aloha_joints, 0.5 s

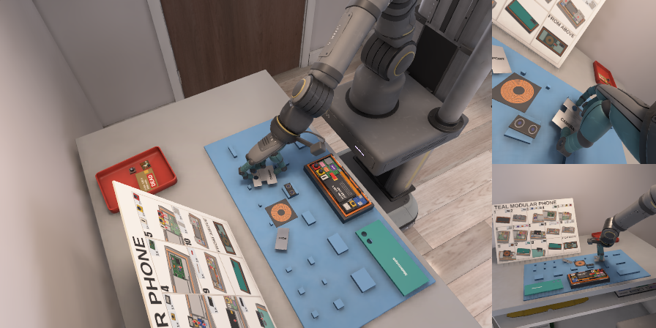R joints -7 7 14 121 -45 25 75, 481 126 838, 2 12 -99, 97 -25 -1, 30, tips 13 10 92, 13 68 91, 6 37 54. Torso joints 410. Base. Camera 684 509 1490, -23 -54 -81, -89 45 -4
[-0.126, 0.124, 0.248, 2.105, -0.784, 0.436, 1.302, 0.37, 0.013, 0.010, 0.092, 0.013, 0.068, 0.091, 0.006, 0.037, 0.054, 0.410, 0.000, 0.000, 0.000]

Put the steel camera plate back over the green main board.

[-0.108, 0.090, 0.262, 2.083, -0.694, 0.473, 1.206, 0.18, 0.013, 0.013, 0.091, 0.014, 0.063, 0.091, 0.006, 0.037, 0.054, 0.410, 0.000, 0.000, 0.000]
